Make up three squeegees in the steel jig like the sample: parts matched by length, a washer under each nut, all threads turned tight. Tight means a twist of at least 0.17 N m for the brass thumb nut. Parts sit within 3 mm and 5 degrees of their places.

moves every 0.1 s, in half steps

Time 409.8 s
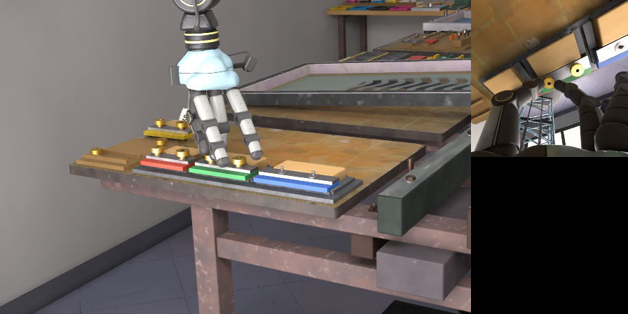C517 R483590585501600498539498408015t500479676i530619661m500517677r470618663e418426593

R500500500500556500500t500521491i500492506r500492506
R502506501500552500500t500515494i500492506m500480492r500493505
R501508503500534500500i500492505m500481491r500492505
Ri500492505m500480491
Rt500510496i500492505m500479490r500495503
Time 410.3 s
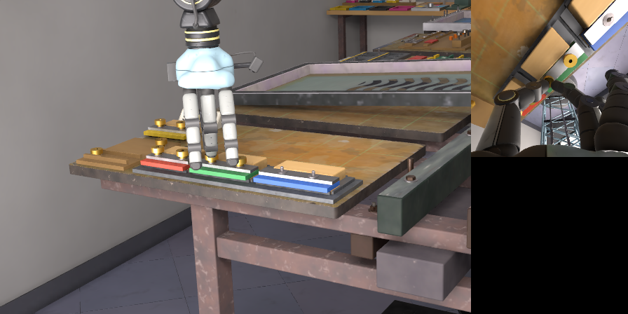C517 R483590585500600498509498400002t500487672i530607669m500513676r470606671e415428599

Ri500492505m500478490r500494503
R501508503500502500500t500511496i500492504m500477489r500494503
R501508503500518500500t500512495i500493503m500476488r500494503
R499508502500538500500i500494503r500494503
R499508502497546501500
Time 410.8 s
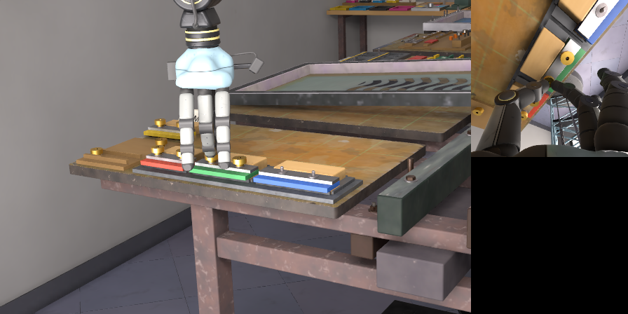C517 R483590585500600498492498400002t500488672i530597675m500513676r470598675e415428600

R501508503499544502500r500496502
R501508503500528500500
R500508500500512500500
hold
hold
R500500500500500500500
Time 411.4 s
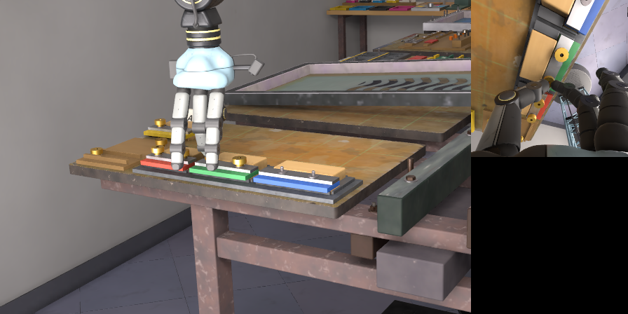C517 R483590585499600498476498403002t500488672i530595676m500513676r470596676e414430604

hold
hold
hold
R502502501t500510495i500501499m500478489r500501499
R501506503t500501499i500511494m500490495r500511494
R501508503500502500500t500489502i500520488m500506500r500520489
